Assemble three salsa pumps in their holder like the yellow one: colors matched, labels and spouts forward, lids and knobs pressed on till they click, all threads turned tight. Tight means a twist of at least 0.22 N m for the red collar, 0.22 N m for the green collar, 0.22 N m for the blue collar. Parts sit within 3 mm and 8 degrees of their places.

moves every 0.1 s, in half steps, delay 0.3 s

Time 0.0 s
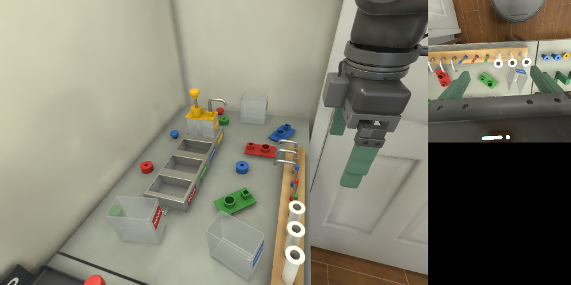C538 R545561318500600500472500404110e603484248

hold
B501497500
B505489499
R500500502 B510477498
B514466496
B518457496
B521450495
B524444495
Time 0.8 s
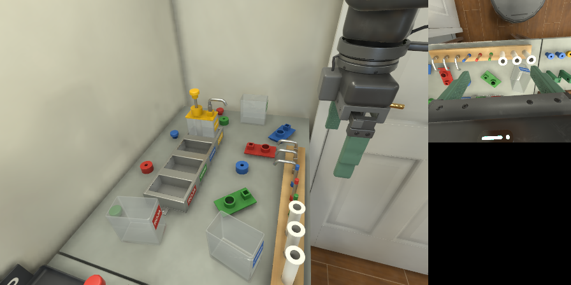C538 R544561330500600500472500404110e601484258

B525440494
B526439494
B525441494
B524444494
B521449495
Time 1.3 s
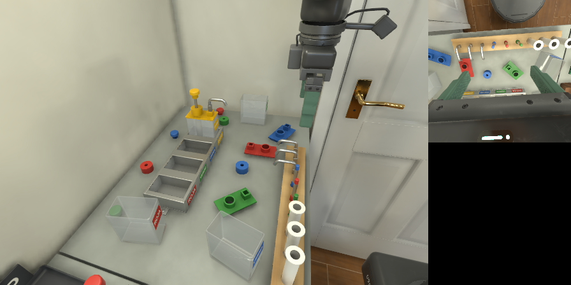C538 R542561366500600500470500405110e598484290

B518456496
B515466497
B511476497
B506487499
hold
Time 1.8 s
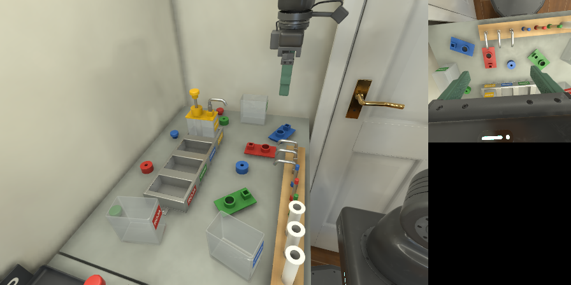C538 R541561391500600500468500405110e596484318

hold
hold
hold
hold
hold
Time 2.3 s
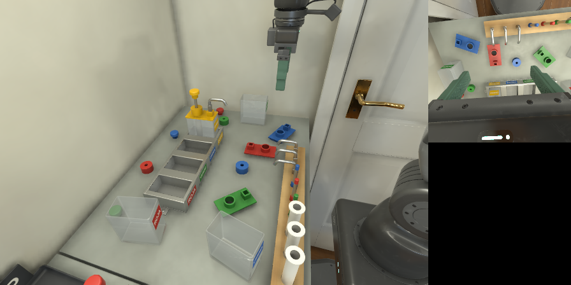C538 R541561394500600500468500405110e595484322

hold
R498510520500500500472
R498524544
R497538571
R496546587
R495550597
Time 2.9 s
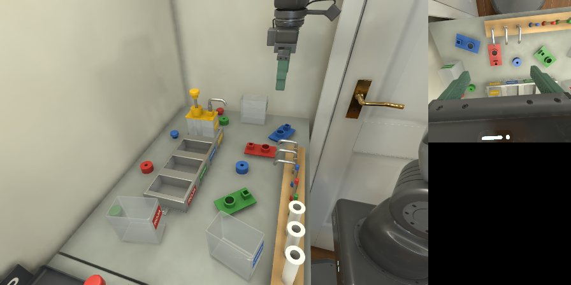C538 R541562397500600500468500405110e592484325

R494552599502498500500
R496552599
R497550597
R497550597
R495550595
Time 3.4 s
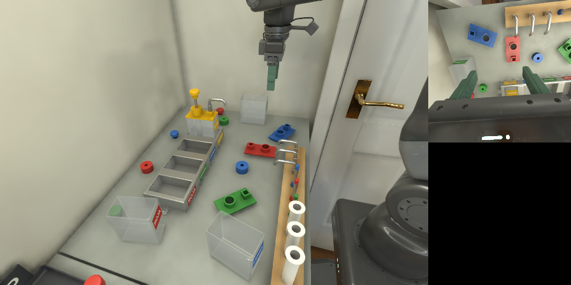C538 R540575422500600499469499405082e578489346

R495554593
R497554585
R497550560
R500540533
R500522510
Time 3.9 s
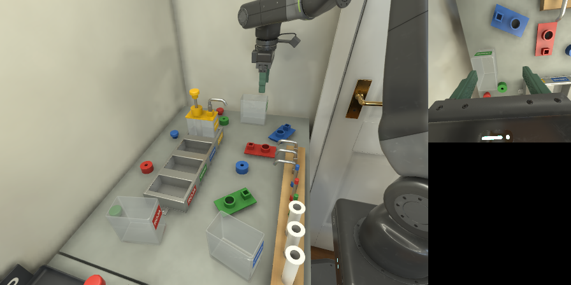C538 R539591450500600499469499405082e568500369

hold
hold
hold
hold
hold
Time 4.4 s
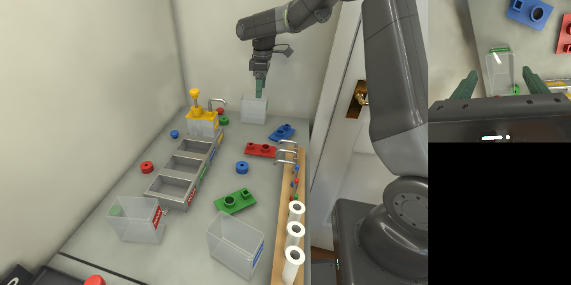C538 R539597455500600500469500405082e566503374

R501496496
R503496494
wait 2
R500498498
hold
R494506499500498500500
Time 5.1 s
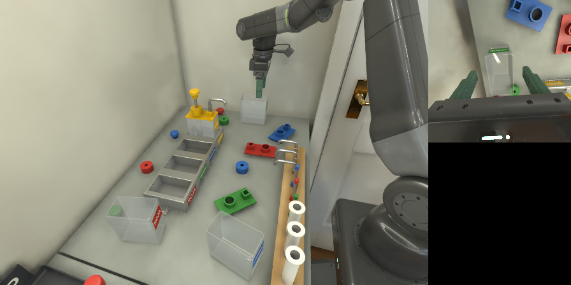C538 R539597454500600500469500405082e567503373

R483524503
R477542506
R477554506
R483554503
R492542501
R496524497
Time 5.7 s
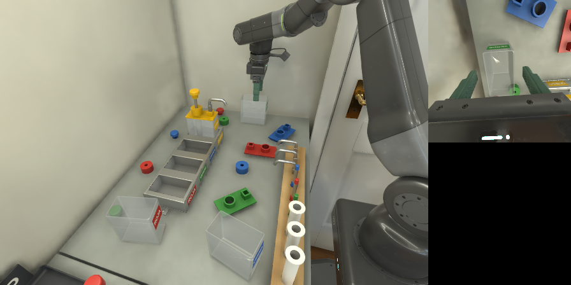C538 R535603456500600500470500405082e563507377

R501510496
hold
hold
hold
R500498498500500500471
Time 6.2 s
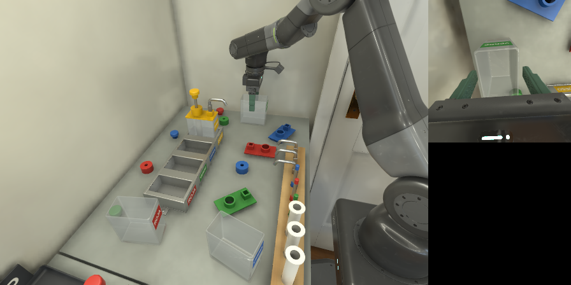C538 R533612456500600500470500405082e561509379

hold
hold
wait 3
R500486498
R500464498500500500494
R501434496
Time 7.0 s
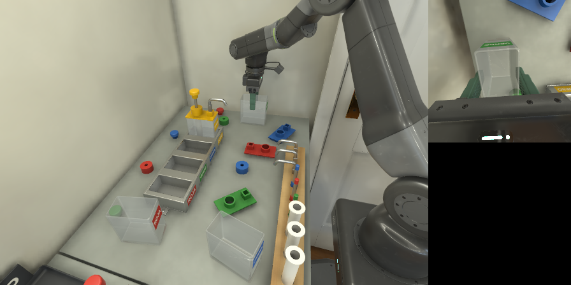C538 R533612456500600500470500405058e561509379

R497408491
R489396482
R475398467
R462406454
R453414443
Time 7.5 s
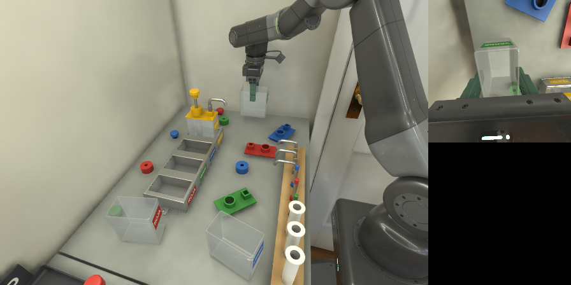C538 R532594455500600500470500405058e564504373

R448420438
R447422435
R449424436
R451426436
R452438440
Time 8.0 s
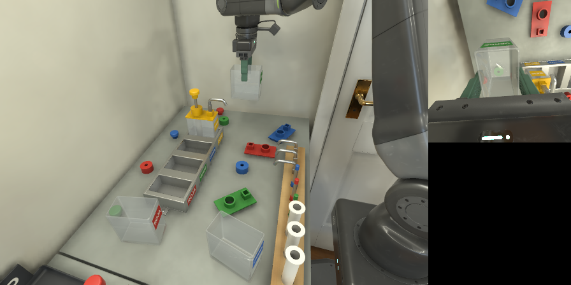C538 R519571441500600500470500405058e564497361

R455460445
R451482442
R442494428
R435498421
R440502426
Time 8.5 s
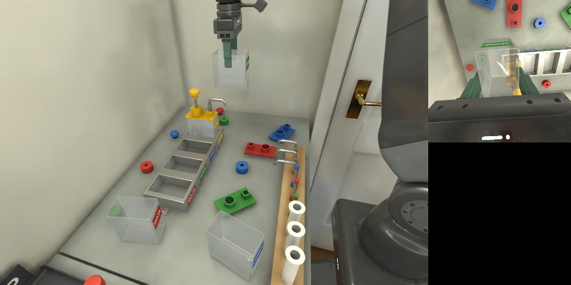C538 R507558427500600500470500405058e562495352

R447516433
R449538436
R449558436
R447568435
R447572435
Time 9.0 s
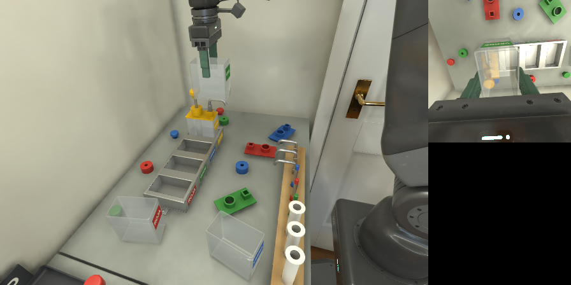C538 R491561409500600500470500405058e557494345

R449572436
R450572438
R450574440
R458570450
R475558467
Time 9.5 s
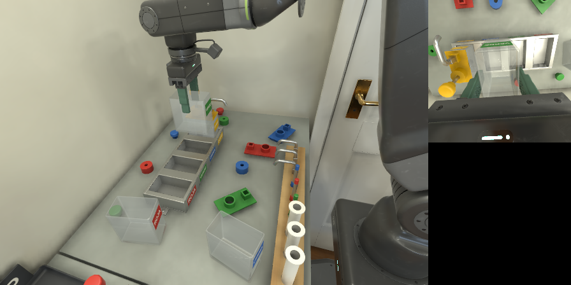C538 R475582390500600500470500405058e548498341

R489538484
R499516494
hold
hold
hold
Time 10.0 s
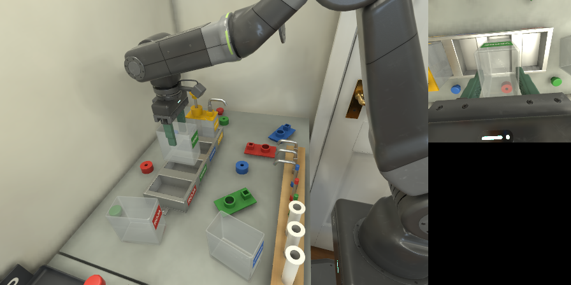C538 R468596382500600500470500405058e542501339

R500498500502502500500
R502500498
R502514498500500500500
R502528498
R500534498
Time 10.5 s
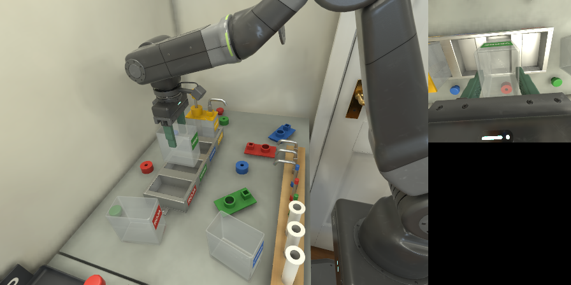C538 R468596382500600500469500405058e542501339

R502532498500500498500
R502536498
R502542498
R502536498
R502526498
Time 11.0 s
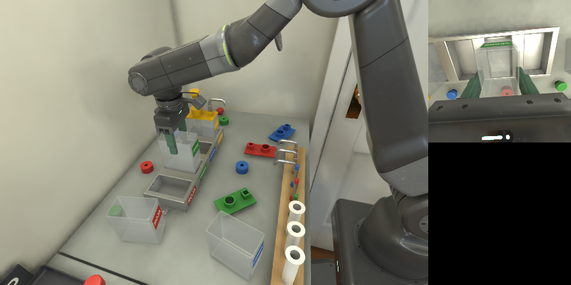C538 R468603382501600500469500405058e538503340

R502512500
hold
R502500500
hold
R502500498500500500513
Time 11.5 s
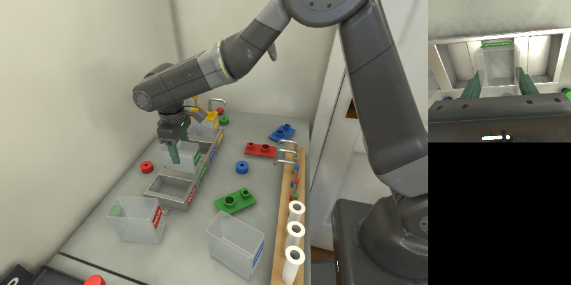C538 R468611382501600500469500405058e536505341

hold
hold
hold
hold
hold
hold
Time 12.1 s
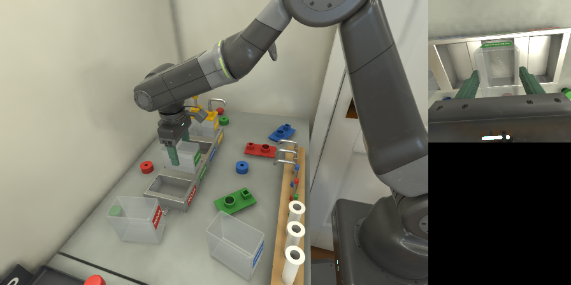C538 R468611382501600500469500405071e536505341

hold
R502500500
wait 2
R502498500
hold
R502496500
R502480498
R500458498
R501432496
R499416492500500500511
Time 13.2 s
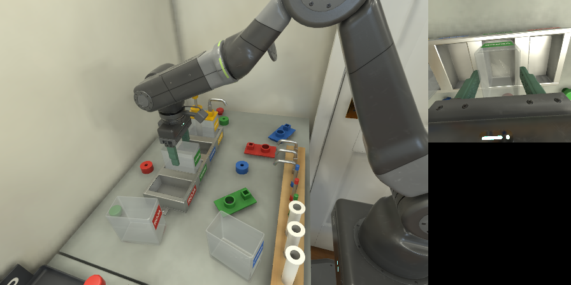C538 R468611382501600500469500405071e537505341

R493418470500498500500
R486438443500496500500
R478466419500494500500
R476492408500492500500
R473504404500490500500
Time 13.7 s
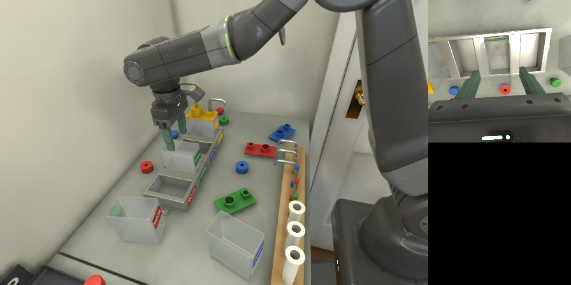C538 R467592378500600500470500405071e543500336

R473506402500490500500
R475506402500492502500
R475506404500492502500
R474508406500492502500
R475514412498492500500
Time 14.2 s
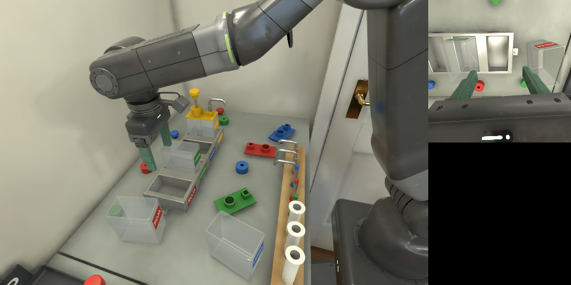C538 R459591353501600501478501403082e541499326

R485522436498494500500
R492526464500496500500
R499516486500498502500
R501506496
hold
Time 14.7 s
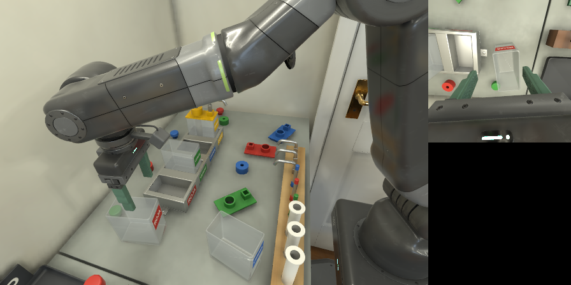C538 R453595332500600501484501401082e537502318

hold
hold
hold
R504498503
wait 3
R492518499500498500500
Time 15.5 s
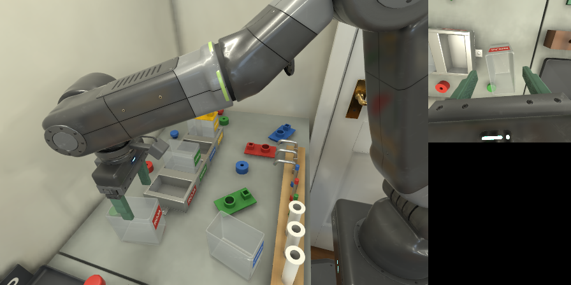C538 R453597331500600500484500401082e537502318

R480538498500496500500
R476554500500496500500
R482556501500498500500
R489546502
R496532501
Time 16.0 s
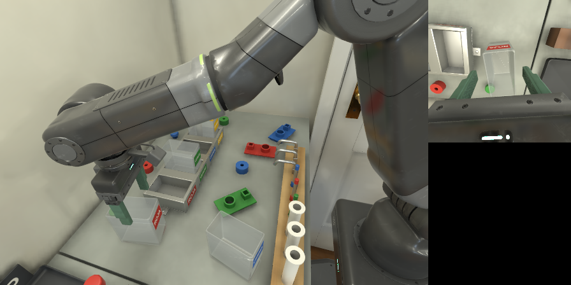C538 R448606331500600500487500401082e532506318

R500514500
R502504500
hold
hold
R502498500500500500472
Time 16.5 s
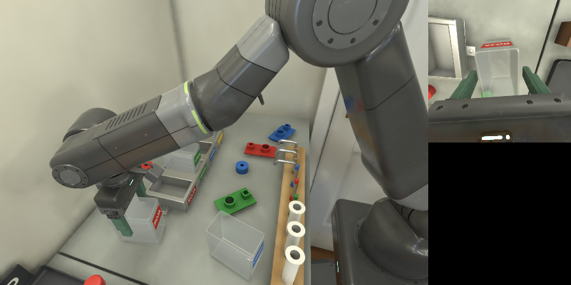C538 R447612331500600500487500401082e528509317

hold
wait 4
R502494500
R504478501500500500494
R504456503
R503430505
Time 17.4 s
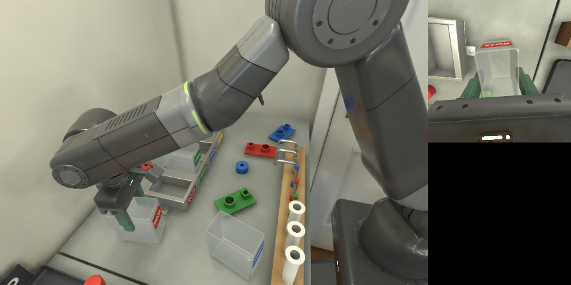C538 R447612331500600500487500401058e528509317

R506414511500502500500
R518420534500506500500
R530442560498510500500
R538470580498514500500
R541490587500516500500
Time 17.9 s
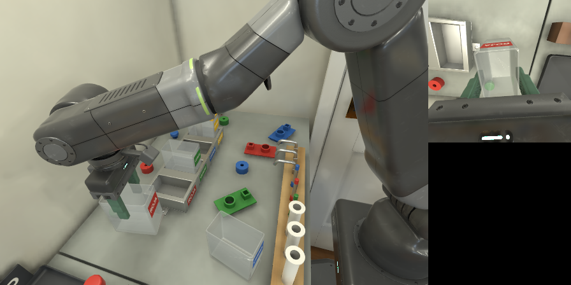C538 R448596333500600501486501401058e534504319

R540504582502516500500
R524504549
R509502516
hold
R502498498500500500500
